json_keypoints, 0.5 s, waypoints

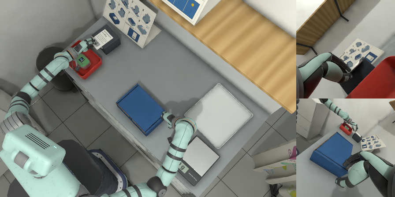R 569 -151 124, -8 2 -100, 16 99 1, 36, tips 13 15 104, 18 64 106, 3 64 105. L 595 455 79, 77 -3 -64, -64 2 -77, 4, tips 13 -31 105, 18 -47 105, 3 -48 105. Base. Camera 305 -369 1511, 19 25 -95, 73 -68 -3
{"right": {"points": [578.3, -153.5, 243.3, 564.5, -179.0, 123.5, 573.7, -123.6, 123.8], "thumb": [12.6, 14.9, 104.5], "index": [17.8, 63.7, 105.5], "middle": [3.5, 63.6, 105.3]}, "left": {"points": [503.1, 457.8, 156.0, 587.2, 454.9, 69.7, 602.5, 454.4, 87.8], "thumb": [12.6, -31.3, 104.7], "index": [17.8, -47.1, 105.4], "middle": [3.4, -48.2, 105.1]}, "base": [0.0, 0.0, 0.000]}

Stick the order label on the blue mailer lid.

{"right": {"points": [578.5, -153.5, 242.4, 564.6, -179.0, 122.7, 573.8, -123.7, 123.0], "thumb": [12.6, 14.5, 104.8], "middle": [3.5, 63.6, 105.5]}, "left": {"points": [503.2, 457.7, 156.1, 588.4, 454.9, 71.1, 601.3, 454.4, 86.4], "thumb": [13.7, -40.4, 102.4], "index": [17.7, -43.5, 104.0], "middle": [3.4, -45.2, 104.3]}, "base": [-0.1, 0.4, 0.000]}
